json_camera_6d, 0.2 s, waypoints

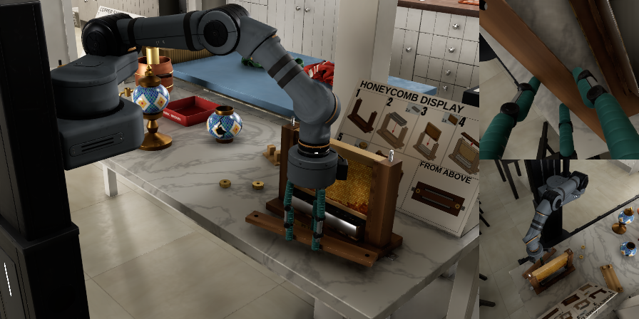R 145 164 1176, -2 91 42, 57 -33 75, 57. Base. Camera 1424, 1 -91 -42
{"arm": {"position": [0.145, 0.164, 1.176], "rotation": [-0.822, -0.250, 0.511, 0.569, -0.333, 0.752], "gripper": 0.057}, "base": [0.000, 0.000, 0.000]}

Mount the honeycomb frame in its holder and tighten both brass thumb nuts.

{"arm": {"position": [0.148, 0.137, 1.169], "rotation": [-0.815, -0.253, 0.522, 0.579, -0.330, 0.745], "gripper": 0.046}, "base": [0.000, 0.000, 0.000]}
